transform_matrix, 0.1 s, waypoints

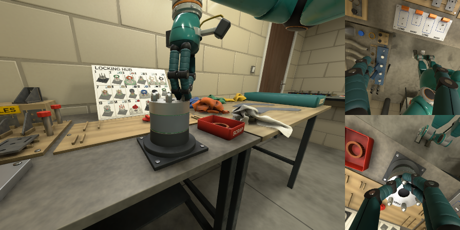R 368 -260 999, 0 0 -100, -39 92 0, 0, tips 0 -10 145, 12 8 147, -12 8 147. L 339 403 1263, 1 0 -100, 0 -100 0, 126, tips 0 75 145, 12 -74 147, -12 -74 147. Base. Head -40 15. Camera 175 -60 1019, 74 -62 -26, -64 -77 0
right matrix: -0.922 -0.387 0.001 0.368 -0.387 0.922 -0.003 -0.260 0.000 -0.004 -1.000 0.999; gripper: 0.000; thumb: 0.000 -0.010 0.145; index: 0.012 0.008 0.147; middle: -0.012 0.008 0.147
left matrix: 1.000 0.000 0.005 0.339 0.000 -1.000 0.000 0.403 0.005 0.000 -1.000 1.263; gripper: 0.126; thumb: 0.000 0.075 0.145; index: 0.012 -0.074 0.147; middle: -0.012 -0.074 0.147
base: 0.000 0.000 0.000
head: -0.698 0.262

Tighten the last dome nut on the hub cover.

right matrix: -0.948 0.318 -0.001 0.366 0.318 0.948 -0.004 -0.259 0.000 -0.004 -1.000 0.999; thumb: 0.000 -0.002 0.142; index: 0.012 0.003 0.144; middle: -0.012 -0.001 0.143
left matrix: 1.000 0.000 0.001 0.338 0.000 -1.000 0.000 0.403 0.001 0.000 -1.000 1.264
head: -0.691 0.260
